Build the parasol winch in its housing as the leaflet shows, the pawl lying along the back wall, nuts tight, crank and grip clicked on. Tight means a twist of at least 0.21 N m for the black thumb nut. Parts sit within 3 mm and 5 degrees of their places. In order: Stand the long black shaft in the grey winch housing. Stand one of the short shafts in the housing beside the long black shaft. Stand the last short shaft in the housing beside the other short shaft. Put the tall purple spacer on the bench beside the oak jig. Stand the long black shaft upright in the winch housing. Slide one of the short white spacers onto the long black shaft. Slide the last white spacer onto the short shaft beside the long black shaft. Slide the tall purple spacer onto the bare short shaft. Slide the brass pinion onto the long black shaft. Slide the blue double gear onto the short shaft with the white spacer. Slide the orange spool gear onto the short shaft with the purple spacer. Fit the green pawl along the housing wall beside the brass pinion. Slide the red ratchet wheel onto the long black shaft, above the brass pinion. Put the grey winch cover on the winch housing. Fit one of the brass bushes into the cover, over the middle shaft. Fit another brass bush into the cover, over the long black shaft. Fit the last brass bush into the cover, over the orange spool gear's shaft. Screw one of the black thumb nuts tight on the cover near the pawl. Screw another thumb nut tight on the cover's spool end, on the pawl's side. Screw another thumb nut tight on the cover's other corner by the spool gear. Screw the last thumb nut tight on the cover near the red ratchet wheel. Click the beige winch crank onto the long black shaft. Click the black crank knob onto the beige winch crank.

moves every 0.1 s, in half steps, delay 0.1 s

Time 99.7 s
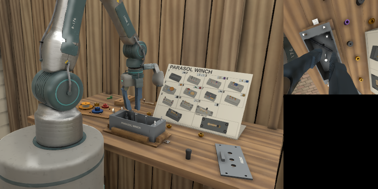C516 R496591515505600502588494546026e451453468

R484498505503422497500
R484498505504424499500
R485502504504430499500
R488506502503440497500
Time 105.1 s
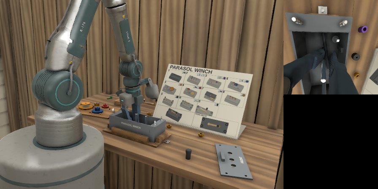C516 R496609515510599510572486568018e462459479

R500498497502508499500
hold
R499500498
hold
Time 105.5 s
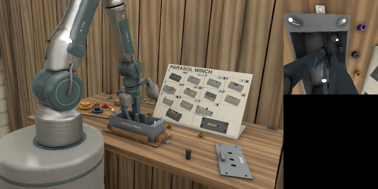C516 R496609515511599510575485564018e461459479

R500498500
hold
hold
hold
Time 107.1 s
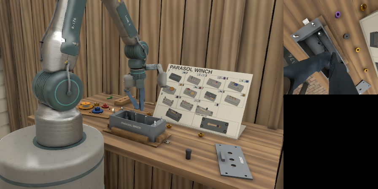C516 R501591512508600501599492512002e452453468

R521498488502578509500
R518498491502572509500
R512502493502554506500
R506504495500532503500
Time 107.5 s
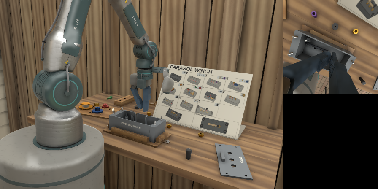C516 R505591510501600500590499457002e456455469

R502502496500514500500
hold
hold
hold
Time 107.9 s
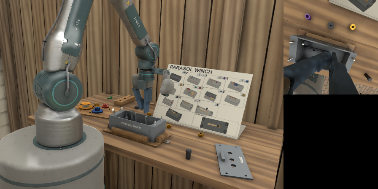C516 R506592510500600500585500448002e458455469

hold
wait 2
R497512503
R495530504
R497548503
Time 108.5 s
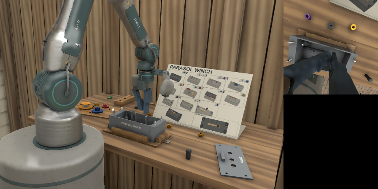C516 R506594510500600500586500448002e459455470

R498554501
R497552500
R496546498
R496532498
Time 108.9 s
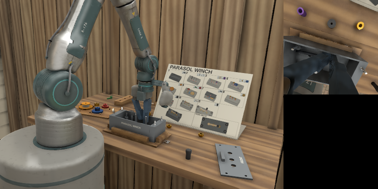C516 R505605511500600500586500448002e466459477

R494518499
R491506502
R490500503
hold
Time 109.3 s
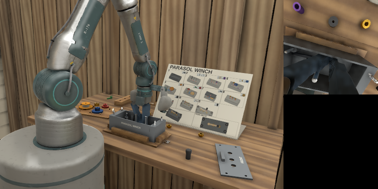C516 R504609511500600500586500448002e469462480

R496496501
R496488501
R496478501
R494474502
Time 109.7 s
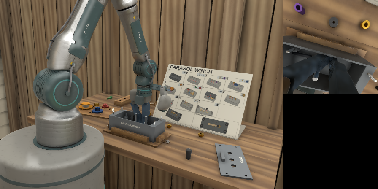C516 R504608511501600500586499449002e468461480

R494474502
R493474503
R491474505
R490476503
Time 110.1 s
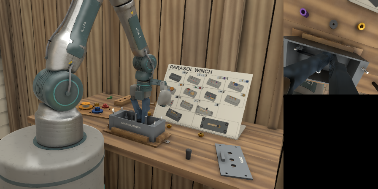C516 R504603512501600500586499449002e465459477

R488476504
R488478504
R487480506
R487482506
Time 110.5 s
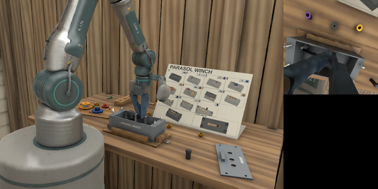C516 R503598512501600500586499449002e461457474

R485482504500500503528
R484482505
R484484505
R484486505
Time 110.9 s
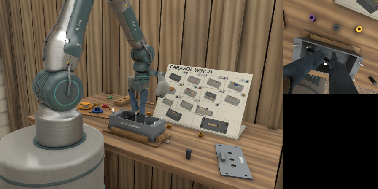C516 R501594514500600500586499449028e458456472

R485486507
R485484507
R485484507
R485484507
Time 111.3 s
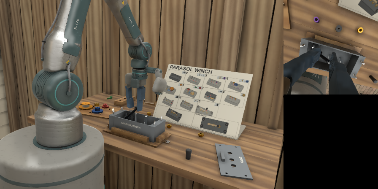C516 R498591515500600500586500449030e455455471

R487484506500498500500
R487486506
R488488504
R488490504501498502500
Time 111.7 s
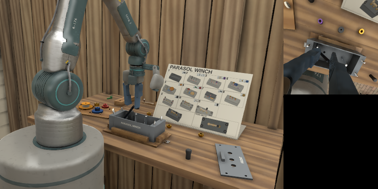C516 R495589517500600499586500449030e452454469

R487490506
R487490506500498500500
R487490506
R485490507500498500500
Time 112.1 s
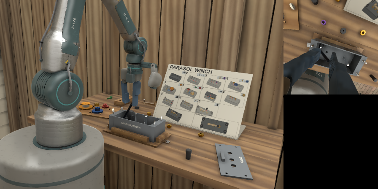C516 R493587518500600500587500451030e450453468

R485490507
R491494505
hold
hold
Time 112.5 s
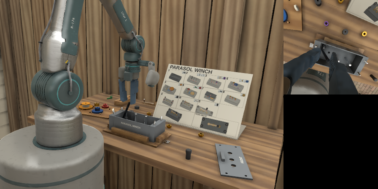C516 R491586519500600500587500451030e449453468

hold
hold
R496500495502498499500
R495504494502496499500
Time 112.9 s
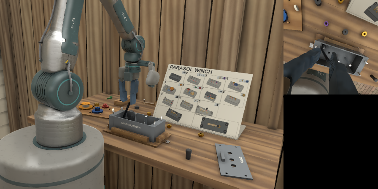C516 R491586519500600500587500452030e449453468

R493510495
R495514497
R496514498
R496514498
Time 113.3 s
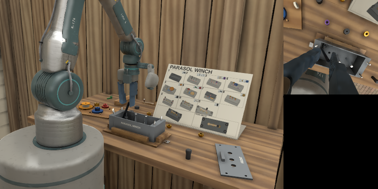C516 R490589519500600500588500453030e449453469

R496514498
R496512498
R496506498
hold
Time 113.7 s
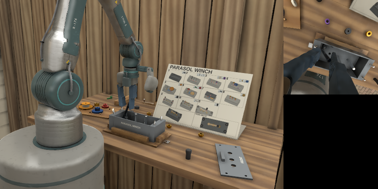C516 R489592519500600500588500453030e451454471

hold
R493496495500498500500
R487494490
R483494488500496500500
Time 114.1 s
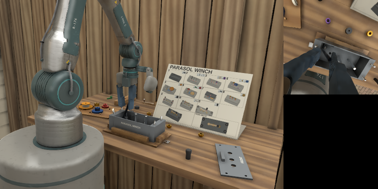C516 R489591518500600500589500454030e451454470

R481494489500496500500
R481496495500496500500
R482496499500494500500
R483496504500494500500
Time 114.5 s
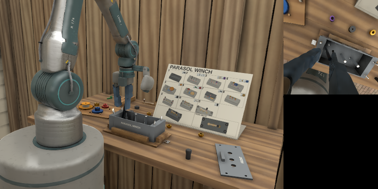C516 R485591517500600500590500456030e448453468

R484496505500494500500
hold
hold
R499498498501500502470
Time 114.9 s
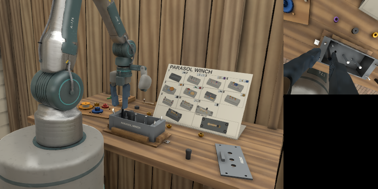C516 R482590518501600500591499460030e447453468

hold
hold
hold
hold
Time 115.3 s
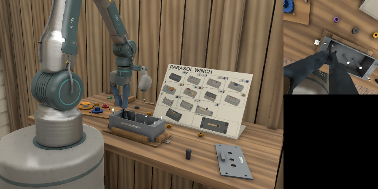C516 R482590518500600500591500459009e447453468

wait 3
R499490498
R500482497500498500500
R507482489500488500500
R512488483502476499500
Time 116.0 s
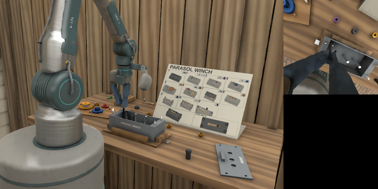C516 R482589518500600500592500460009e446452466

R515494477502470499500
R517496476500470497500
R517496476500470497500
R515498477500470497500
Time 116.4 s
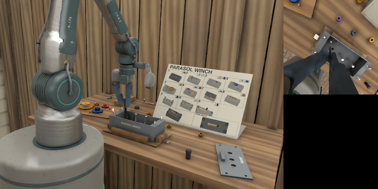C516 R486588514500600501598500479009e446452464

R511498481502476499500
R507498487500484500500
R502496493500492500500
hold
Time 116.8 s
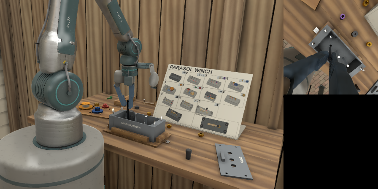C516 R488588510500600502600500497009e445452462

R499498498
hold
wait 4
R499502508
R498508514
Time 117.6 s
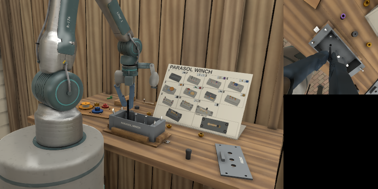C516 R488588510501600502600500498009e445452462

R499512511
R499512506
R498512501
R499510498
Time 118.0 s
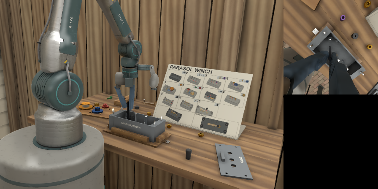C516 R489590512500600502600500498009e448452465

hold
hold
R499498498
hold
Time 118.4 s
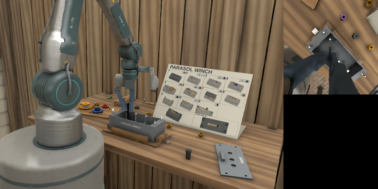C516 R488592512501600502600500498009e449453466

hold
R500504500
R499510498
R499512498
R499510498500500500510
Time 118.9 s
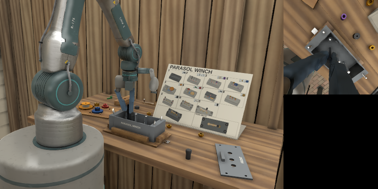C516 R489594512500600502600500498009e450453467

R499504498500500500509
hold
R499498498
hold
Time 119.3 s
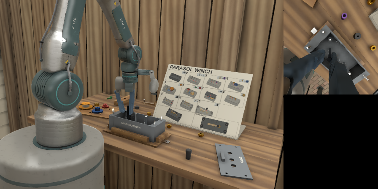C516 R489595512500600502600500498018e451454469

hold
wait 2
R500482500
R502464499
R500442500500496500500
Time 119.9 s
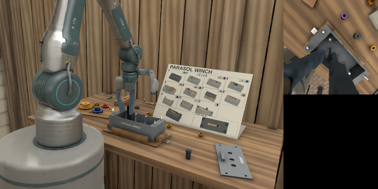C516 R489594512500600502600500498018e450453468

R495432507500486500508
R486450527500462497500
R478480546501440494500
R474504557501426494500
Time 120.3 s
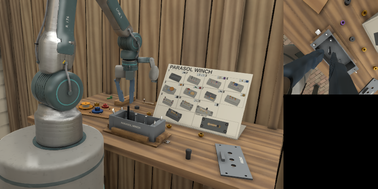C516 R488582515501600503599498512026e443451461

R472514561502422493500
R471518559503420495500
R471518557505420496500
R473518555506420495500
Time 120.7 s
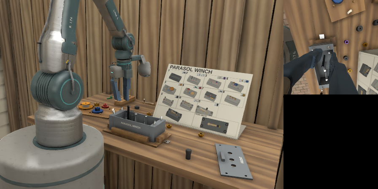C516 R482584528504600504577494564026e445452467

R473518555507420497500
R471518554509420498500
R473518553509420498500
R475518551507420499500
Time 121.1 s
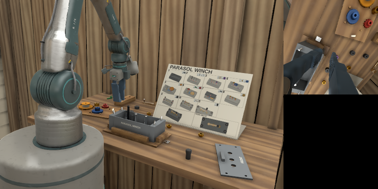C516 R476589540502599510527489596026e447454475

R473518550508422501500
R475516548510422502500
R475514546508420504500
R475516546505420503500
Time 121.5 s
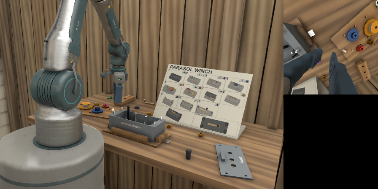C516 R471593551495599515469484594026e449457484

R475516546507420505500
R475516546507420505500
R475516543505422506500
R475516543505422506500
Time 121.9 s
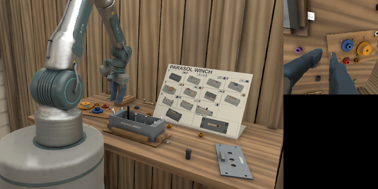C516 R466597562484598512422480559026e452463494

R477514539505426506500
R483510529502444506500
R488506517501464504500
R495502507501482502500
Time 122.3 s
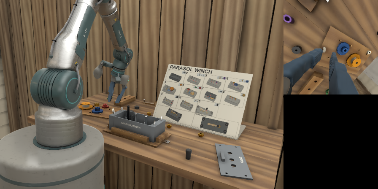C516 R461600570475597503404475512026e454470505

hold
hold
hold
hold
hold
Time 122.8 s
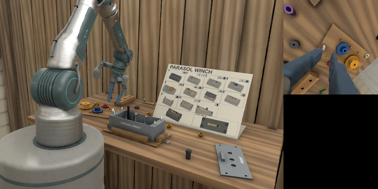C516 R460601571474597501403474504026e454471507

R502496496
hold
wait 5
R499510493
R500526490
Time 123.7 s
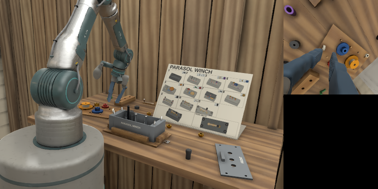C516 R460601571474597501403474504026e454471507

R498536488
R498538488
R495530491
R492518496
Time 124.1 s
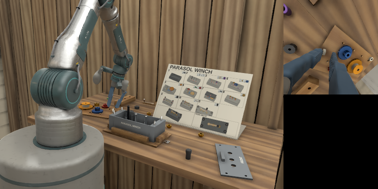C516 R460608569474597501403474504026e456473510

R489504499
R489498499
R490494498
R492494499
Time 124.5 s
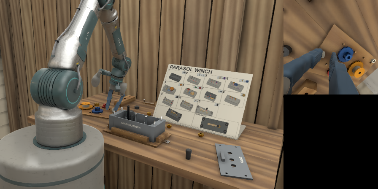C516 R458611569474597501403474504026e455474511

R497488503
R504484505
R505488503
hold
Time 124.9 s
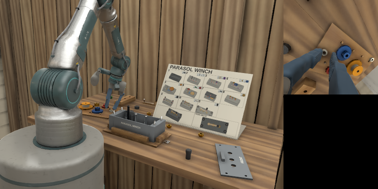C516 R457609570474597501403474504026e454474511

hold
hold
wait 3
R501508492
R503518487
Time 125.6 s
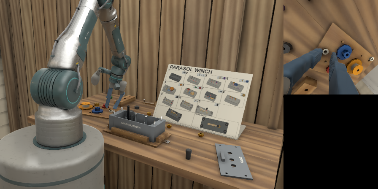C516 R458609571474597501403474504026e455474511

R502522490
R501520494
R499516496
R499512498
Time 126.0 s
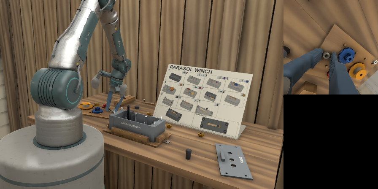C516 R458613569474597501403474504026e456476513

hold
hold
hold
hold
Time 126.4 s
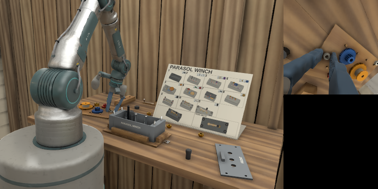C516 R458614569475597501403475504024e456476513

R496508498500500503495
hold
hold
hold
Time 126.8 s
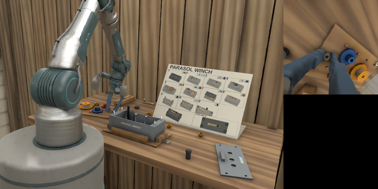C516 R458614569475597501403475504019e456476513

R497504497
hold
R497504497501500502497
hold
hold
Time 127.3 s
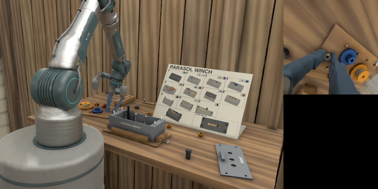C516 R458614569475597501403475504017e456476513

hold
R497490497
R499474493
R508448478500498500500
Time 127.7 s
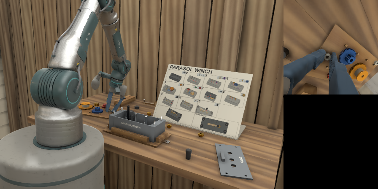C516 R458613569474597501403474504017e456476513

R520432458500496500500
R533438435500496500500
R540452419500494500500
R545460412500494500500
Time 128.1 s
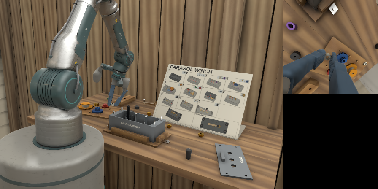C516 R463601559474597501403474501017e455468502

R544460411498494501500
R543460409497494500500
R544460411499494498500
R545460410499494498500
